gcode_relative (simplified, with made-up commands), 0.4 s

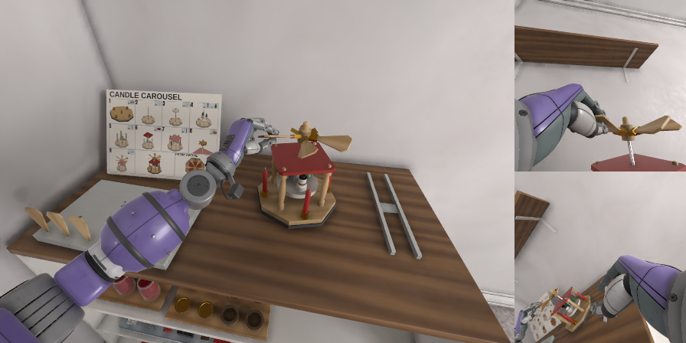R 437 -456 1020, 32 93 -18, 95 -33 1, 15, tips 15 26 125, 15 68 126, 7 43 74, -10 41 66. L 679 57 1053, 70 -65 -30, -48 -11 -87, 0, tips 16 -38 125, 24 -53 126, 7 -53 126, -10 -42 57. Base. Head 9 36. Camera 177 13 1314, 80 12 -59, 15 -99 0

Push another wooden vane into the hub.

T1 G91 G1 X0.0 Y0.0 Z0.0 A0.0 B0.0 C0.0 S15.0
T2 G91 G1 X4.7 Y-7.5 Z-1.9 A0.0 B0.0 C0.0 S0.6
